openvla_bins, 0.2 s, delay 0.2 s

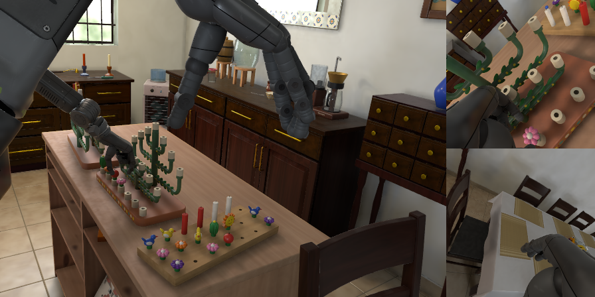R 12 -30 391, -9 94 33, 98 2 19, 96, tips 15 -12 123, 21 106 124, 4 106 125, -13 107 122, -28 104 102. L -338 75 1287, -9 94 33, -93 4 -36, 23, tips 15 -20 124, 15 -73 125, 7 -43 71, -10 -40 63, -21 -40 58. Base. Camera 637, 8 -94 -34

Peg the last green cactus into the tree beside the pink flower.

128 128 128 128 128 128 255 128 128 128 128 128 128 128 128 128 128 128 128 128 128 128 148 119 101 130 137 133 55 128 129 128 128 127 128 128 128 128 128 128 128 128 128 128 128 128 128
